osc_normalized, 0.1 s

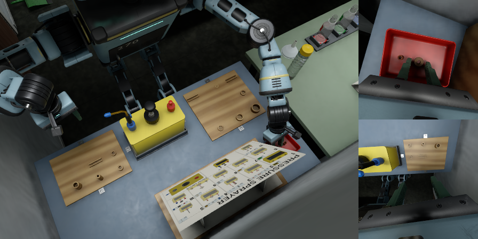R 359 -364 361, -1 2 -100, 16 -99 -2, 64. L 718 329 27, 41 3 -91, 8 -100 0, 35. Base. Camera 824 -215 1141, -35 20 -92, 49 87 0

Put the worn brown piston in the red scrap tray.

[0.000, 0.000, 0.000, 0.000, 0.000, 0.000, -0.16, -0.081, -0.002, 0.115, 0.000, 0.000, 0.000, 0.36, 0.000, 0.000, 0.000]
